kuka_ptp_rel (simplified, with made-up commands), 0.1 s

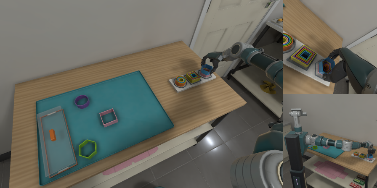R joints 97 102 -114 61 112 -39 -25, 327 -760 890, 0 -1 -100, 90 -43 1, 56, tips 15 11 124, 24 82 126, 7 82 125, -10 43 56, -22 42 51. Torso joints 685. Base. Camera 231 10 1493, 36 -47 -80, -77 -64 3

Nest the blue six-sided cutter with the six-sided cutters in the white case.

PTP_REL {A1 0.08, A2 -0.16, A3 -0.62, A4 -0.22, A5 0.62, A6 0.39, A7 -0.39}
GRIP(41.2)
